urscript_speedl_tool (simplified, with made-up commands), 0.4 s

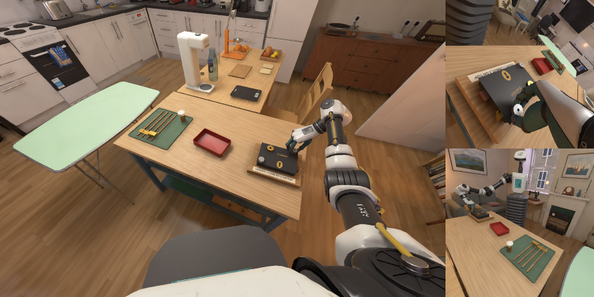R 357 578 449, 0 100 0, -100 0 -3, 18, tips 15 29 124, 24 62 126, 7 64 125, -10 43 55, -22 42 51. Base. Head -8 49. Camera 1425, 0 78 62, 100 0 0

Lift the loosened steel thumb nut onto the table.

speedl(in_tool([-0.003, 0.000, -0.035, -0.01, 0.01, 0.05]), a=5)
rq_move(246)
set_thumb([0.000, 0.000, 0.000])
set_index([0.000, 0.000, 0.000])
set_middle([0.000, 0.000, 0.000])
set_ring([0.000, 0.000, 0.000])
set_little([0.000, 0.000, 0.000])
set_base([0.000, 0.000, 0.000])
set_head([0.00, 0.00])
